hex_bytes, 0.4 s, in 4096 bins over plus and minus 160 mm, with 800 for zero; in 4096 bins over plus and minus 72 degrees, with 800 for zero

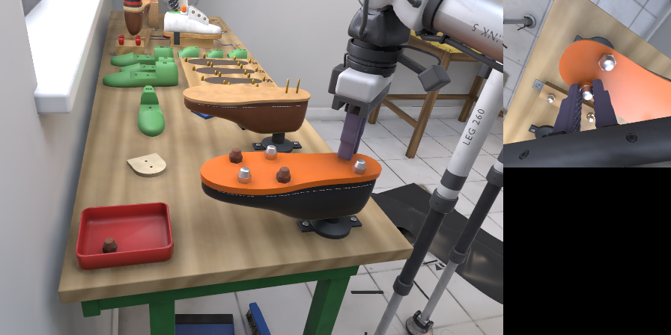R 171 264 505, 1 100 0, -51 0 -86, 15. Camera 395, 5 53 85, 99 -10 0

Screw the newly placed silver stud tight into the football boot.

7FD7F98018008027FCB9C
